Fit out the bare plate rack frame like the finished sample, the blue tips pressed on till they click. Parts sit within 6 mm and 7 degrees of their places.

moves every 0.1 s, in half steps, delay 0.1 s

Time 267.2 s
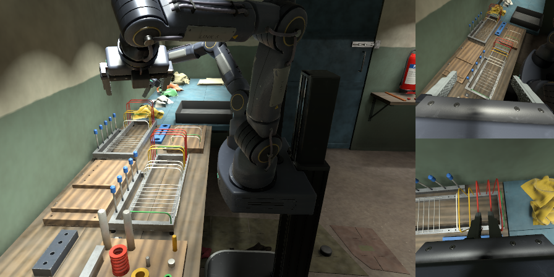C523 R412597627450586503505499600012e509528593 L459536405475564573595500532110e537502407

R590516446497500484500
R590524446497500484500
R588528447497500484500
R588530447499500487500
R589532445499500487500
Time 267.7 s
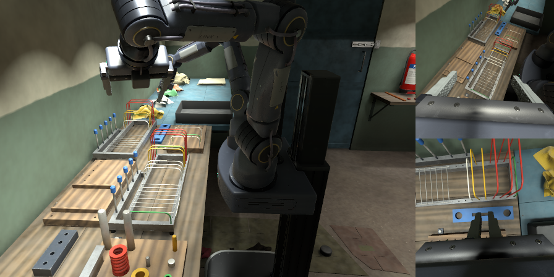C523 R438603611463593502505500600012e524513583 L459536405475564573595500532110e537502407

R588532447497500484500
R588532447497500484500
R585532448497498484500
R585532448499498485500
R588532447499500485500
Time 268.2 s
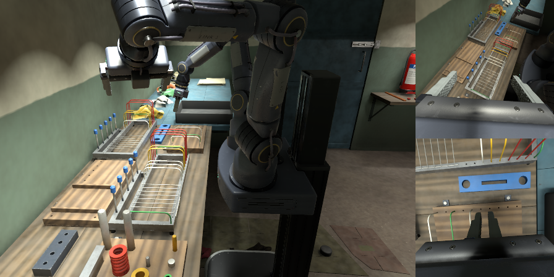C523 R459611599475597500504501600012e531508577 L459536405475564573595500532110e537502407

R585536450499500487500
R576542456498500489500
R555544467497500490500
R533540480498500493500
R514526490
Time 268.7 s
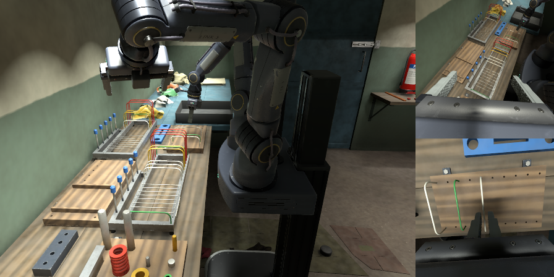C523 R478623587486599499505501600012e535506573 L459536405475564573595500533110e537502407

hold
R503500499
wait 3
R501500503
R499500502
hold
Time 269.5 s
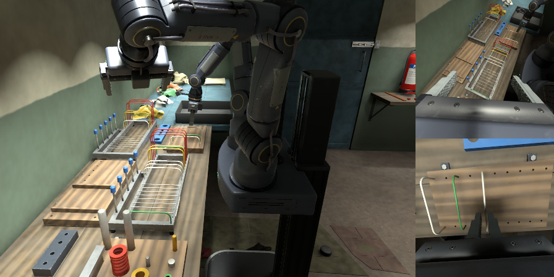C523 R478625587486599499505501600012e534506574 L459536405475564573595500533110e537502407

hold
hold
R502510501
R502522501e490512520
R502526501497500501500
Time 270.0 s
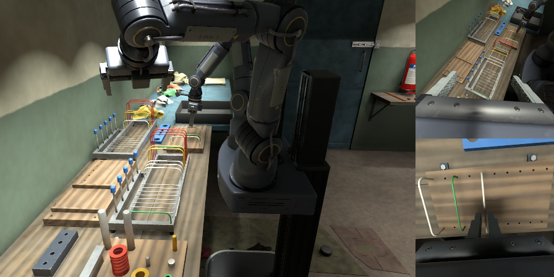C523 R478626587486599499504501600012e533506575 L459536405475564573595500533110e537502407

R504522501
R502514501
R503508499
hold
hold
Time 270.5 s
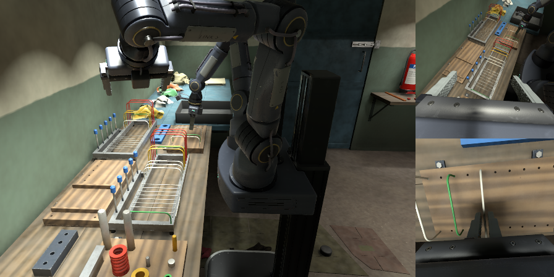C523 R478631587486599498504502600012e531509579 L459536405475564573595500533110e537502407

hold
R502498501500500500487
hold
hold
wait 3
R501486498
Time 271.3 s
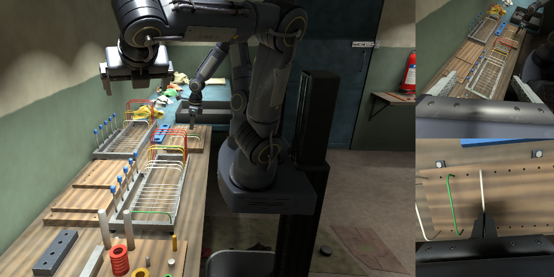C523 R478631587486599498505502600002e531509579 L459536405475564573595500533110e537502407

R501462498
R495434502
R484412503
R459414506
R428440510
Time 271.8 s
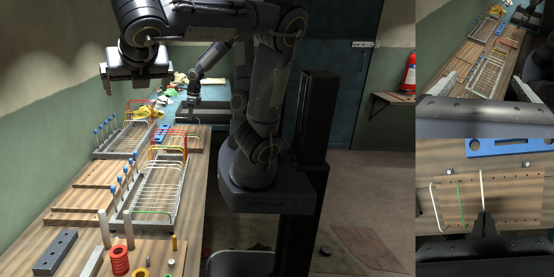C523 R474614587485599498504502600002e538504571 L459536405475564573595500533110e537502407

R403466513
R394486516
R394496516502500501500
R392498515
R390498515502500501500
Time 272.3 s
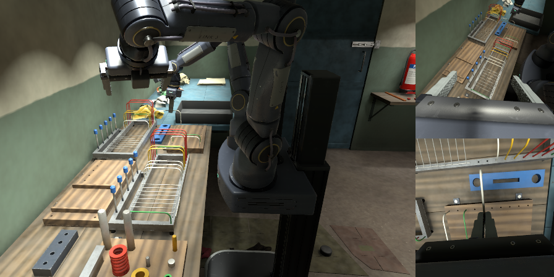C523 R446609591486599499504502600002e521513581 L459536405475564573595500533110e537502407

R393498513502500501500
R394498514
R394500514e418558514
R398512516504500501500e417566510
R407530515
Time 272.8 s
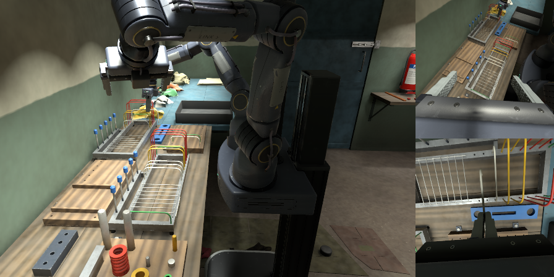C523 R416610595487599500504501600002e498528585 L459536405475564573595500533110e537502407

R430544510
R461548507
R488534504
R499514502
hold
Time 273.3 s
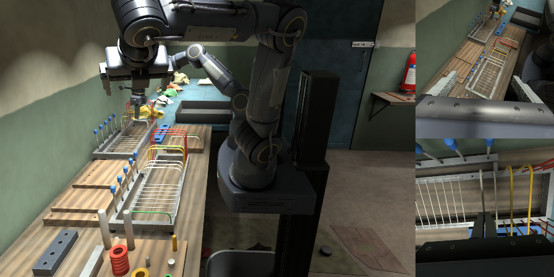C523 R406620597486599501504500600002e488538585 L459536405475564573595500533110e537502407

hold
R503500499
R503504499
R500506500499500502500
R500508500
R503510499
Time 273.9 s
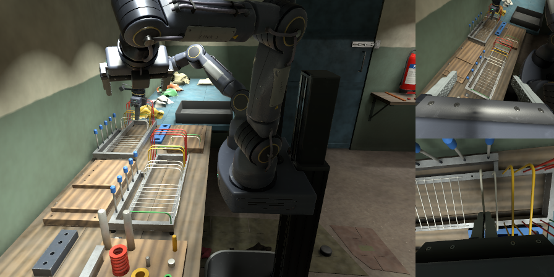C523 R406622596486599500504500600002e488539586 L459536405475564573595500533110e537502407

R502510501
R502510501
R502512501
R502510501
R503508499
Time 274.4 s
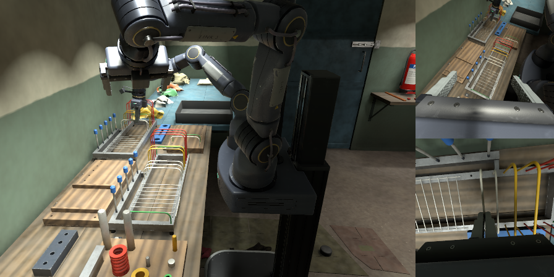C523 R406625597486599500504500600002e487540586 L459536405475564573595500533110e537502407

R503510499
R502510501
R502510501
R503508499
R503504499
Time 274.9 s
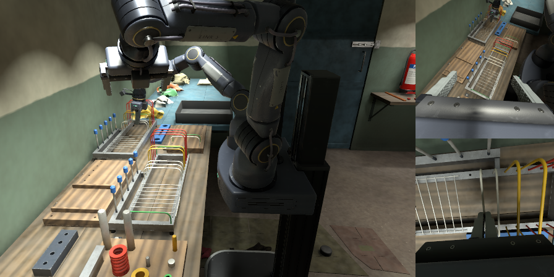C523 R406628596486599500504500600002e487541586 L459536405475564573595500533110e537502407

hold
hold
R502498501500500500510
hold
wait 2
R503490499
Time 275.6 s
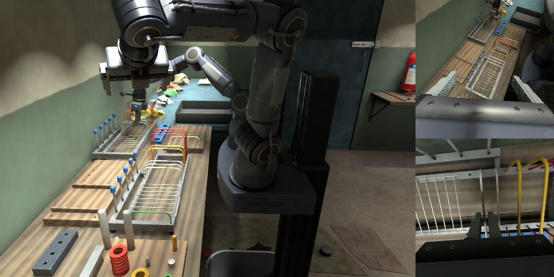C523 R406628597486599500504500600012e487541586 L459536405475564573595500533110e537502407

R505466498
R517444489
R544438474
R568446461
R585470450
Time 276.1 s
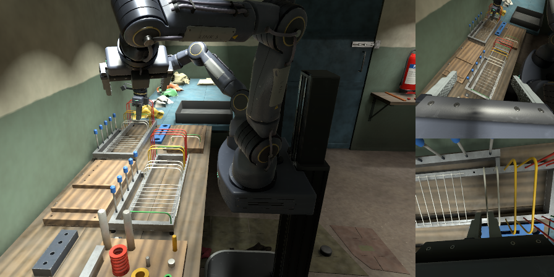C523 R412617593485599501504500600012e496529584 L459536405475564573595500532110e537502407

R596488444
R597500444
R597502444
R597502444
R596502444498500499500
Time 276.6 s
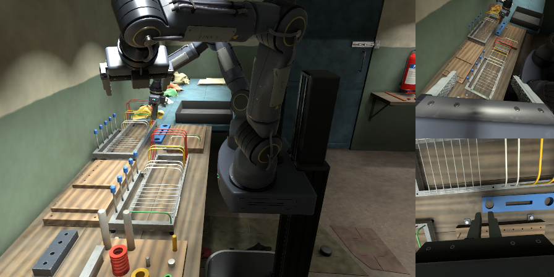C523 R437615578485599501505500600012e514514579 L459536405475564573595500532110e537502407

R596502442
R598502443
R598502443
R592508447499500497500
R590522448
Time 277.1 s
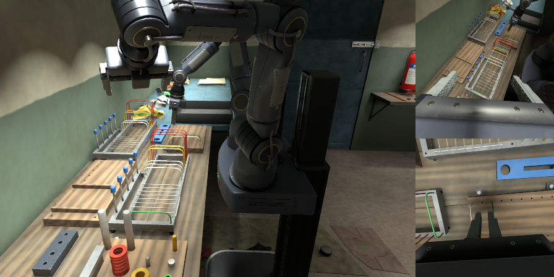C523 R463616563485599500505500600012e531505571 L459536405475564573595500532110e537502407

R578534456
R548540475498500499500
R521536489
R508520496
R503506499
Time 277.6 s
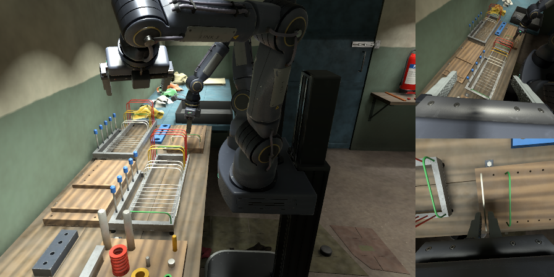C523 R477625555486599499505501600012e531505571 L459536405475564573595500533110e537502407

hold
hold
R502510501
R502520501498500499500e481512516
R502524501
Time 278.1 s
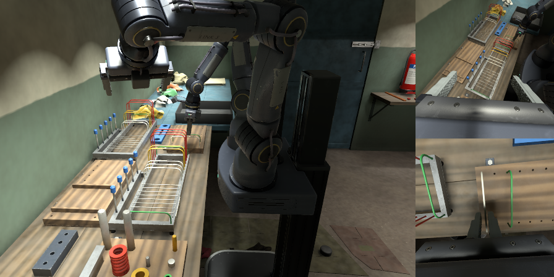C523 R477626555486599500505501600012e529505571 L459536405475564573595500533110e537502407

R502522501497500501500
R500514500
R502506501
R502502501
hold
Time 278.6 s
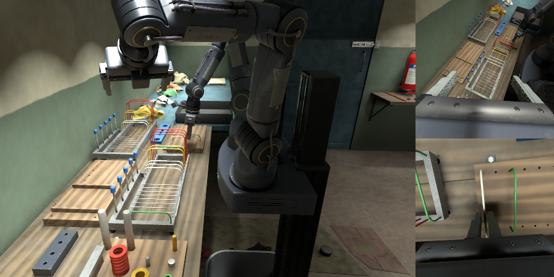C523 R477631555486599498505503600012e525508574 L459536405475564573595500533110e537502407

hold
R502498501500500500487
hold
hold
hold
R502496501
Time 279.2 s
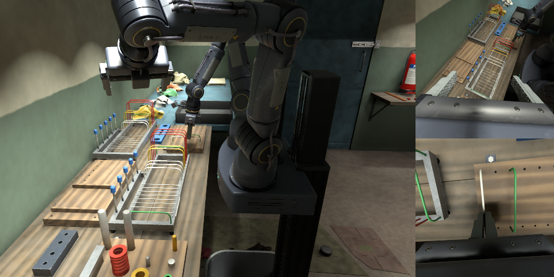C523 R477631555486599498505503600003e525508574 L459536405475564573595500533110e537502407

R502474501
R500448500
R493424506
R481412512
R456416522500500500500
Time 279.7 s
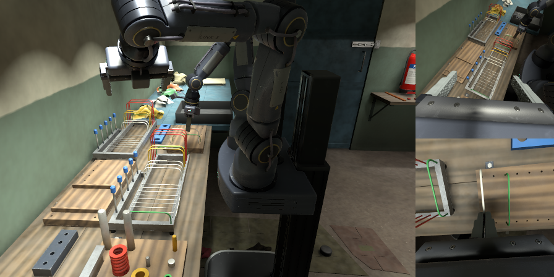C523 R475616556486599498505503600002e538503568 L459536405475564573595500532110e537502407

R432434533
R416456541
R410472546502500501500
R408480547
R405486548
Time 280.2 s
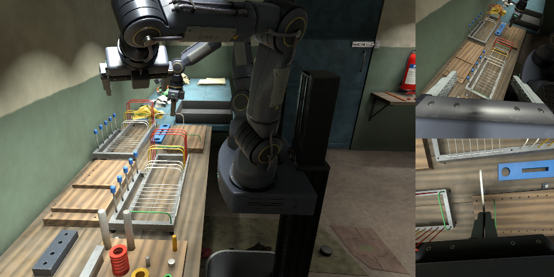C523 R452604567486599498505502600002e528507573 L459536405475564573595500533110e537502407

R407494549502500501500
R408500547
R408506547
R407512549
R407518549504500501500
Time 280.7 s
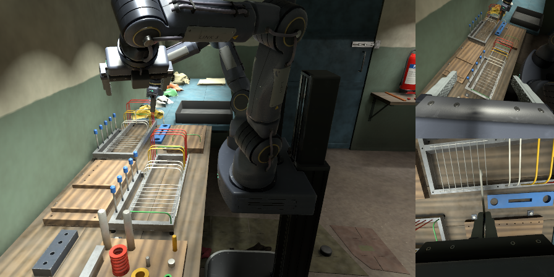C523 R426605580487599499504502600002e507518580 L459536405475564573595500533110e537502407

R408524547
R417540540
R434554535e435570514
R459554523
R483546511
